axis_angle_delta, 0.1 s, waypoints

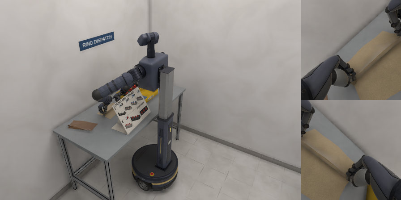R 472 7 39, 0 0 -100, 99 11 0, 0, tips 14 39 125, 22 50 126, 4 50 125, -13 47 122, -28 49 109. L 470 221 39, 0 0 -100, -99 11 0, 0, tips 15 -38 125, 22 -49 125, 3 -46 125, -13 -47 122, -27 -49 110. Base. Camera -876 1487 1246, 46 -73 -51, -85 -53 0

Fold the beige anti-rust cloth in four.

right position: -0.2 0.0 1.2; thumb: 0.6 3.6 -1.9; index: -0.3 -2.2 -1.1; middle: 0.1 -0.9 -0.5; ring: 0.0 0.0 0.0; little: 0.0 0.1 0.0
left position: -0.2 0.1 1.3; rotation: -1.00 0.07 0.05 0.3; gripper: 0.1; thumb: 0.5 -3.8 -1.9; index: -0.4 2.0 -1.0; middle: 0.3 0.8 -0.5; ring: 0.0 0.0 0.0; little: 0.0 0.0 0.0
base: 0.0 0.0 0.1
